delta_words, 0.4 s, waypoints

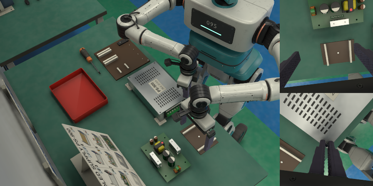R 116 1182 823, 0 100 0, 43 0 90, 8. L 123 1099 576, 0 100 0, -57 0 82, 128. Base. Camera 1267, -6 81 58, 100 8 0

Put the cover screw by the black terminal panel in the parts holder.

R right 0 ccw 56 close 8 L right 0
